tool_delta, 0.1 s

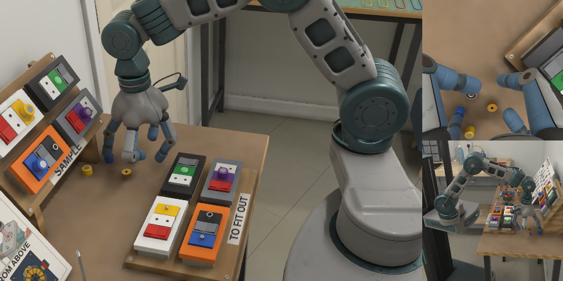R -129 567 745, 8 100 -2, -23 0 -97, 48, tips 0 -33 129, 22 0 158, 0 34 127, -94 0 157. Base. Camera 1453, 0 58 81, 100 0 0

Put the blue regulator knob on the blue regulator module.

R510480502500501500501t500500500i500500501m500499500r500500501 B500500500
